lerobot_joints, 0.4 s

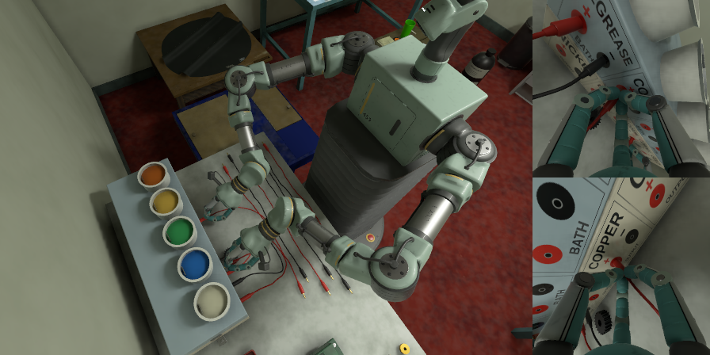R joints 81 24 -115 97 38 -75 -52, 645 -107 847, 80 1 -60, -60 0 -80, 2, tips 0 -5 144, 10 7 145, -7 7 145. L joints 88 24 -108 101 51 -84 -56, 658 95 938, 81 2 -59, 59 2 81, 1, tips 0 4 145, 10 -4 147, -9 -5 147. Torso joints 366. Base. Camera 677 297 1788, -26 -40 -88, -86 51 2
{"right_j1.pos": 80.6, "right_j2.pos": 24.1, "right_j3.pos": -115.4, "right_j4.pos": 96.6, "right_j5.pos": 37.6, "right_j6.pos": -75.4, "right_j7.pos": -52.4, "right_grip.pos": 1, "right_thumb_x.pos": 0.0, "right_thumb_y.pos": -5.1, "right_thumb_z.pos": 144.3, "right_index_x.pos": 10.0, "right_index_y.pos": 7.0, "right_index_z.pos": 145.5, "right_middle_x.pos": -7.2, "right_middle_y.pos": 6.7, "right_middle_z.pos": 145.5, "left_j1.pos": 87.7, "left_j2.pos": 24.2, "left_j3.pos": -108.4, "left_j4.pos": 100.5, "left_j5.pos": 50.9, "left_j6.pos": -83.7, "left_j7.pos": -56.4, "left_grip.pos": 1, "left_thumb_x.pos": 0.0, "left_thumb_y.pos": 4.4, "left_thumb_z.pos": 145.3, "left_index_x.pos": 10.2, "left_index_y.pos": -4.4, "left_index_z.pos": 147.0, "left_middle_x.pos": -9.3, "left_middle_y.pos": -4.6, "left_middle_z.pos": 146.9, "t1.pos": 366.4, "forward.pos": 0.0, "left.pos": 0.0, "turn_left.pos": 0.0}

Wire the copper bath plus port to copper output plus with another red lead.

{"right_j1.pos": 80.0, "right_j2.pos": 24.2, "right_j3.pos": -115.2, "right_j4.pos": 96.5, "right_j5.pos": 36.3, "right_j6.pos": -76.2, "right_j7.pos": -51.6, "right_grip.pos": 0, "right_thumb_x.pos": 0.0, "right_thumb_y.pos": -4.5, "right_thumb_z.pos": 144.1, "right_index_x.pos": 4.0, "right_index_y.pos": 2.0, "right_index_z.pos": 143.5, "right_middle_x.pos": -1.8, "right_middle_y.pos": 1.1, "right_middle_z.pos": 143.1, "left_j1.pos": 87.3, "left_j2.pos": 24.7, "left_j3.pos": -108.5, "left_j4.pos": 103.1, "left_j5.pos": 50.8, "left_j6.pos": -86.1, "left_j7.pos": -54.3, "left_grip.pos": 0, "left_thumb_x.pos": 0.0, "left_thumb_y.pos": 0.9, "left_thumb_z.pos": 144.3, "left_index_x.pos": 0.5, "left_index_y.pos": -0.6, "left_index_z.pos": 142.9, "left_middle_x.pos": -1.0, "left_middle_y.pos": 0.2, "left_middle_z.pos": 142.8, "t1.pos": 366.2, "forward.pos": -0.3, "left.pos": 0.0, "turn_left.pos": 0.0}
